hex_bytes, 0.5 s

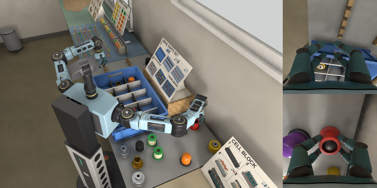R 361 1189 941, 0 100 0, 92 0 39, 35, tips 19 -25 130, 19 26 131, -19 26 131, -19 -26 130. L -349 1051 1438, 0 100 0, 84 0 55, 19, tips 19 17 131, 19 -18 131, -19 -17 131, -19 18 131. Base. Camera 1241, -1 69 72, 100 1 0

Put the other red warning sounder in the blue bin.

83D7B2510800800800D2A7FC79E82580088084680087F846800789846800800800800800800D4C800800800800800800800800800800800800800800800
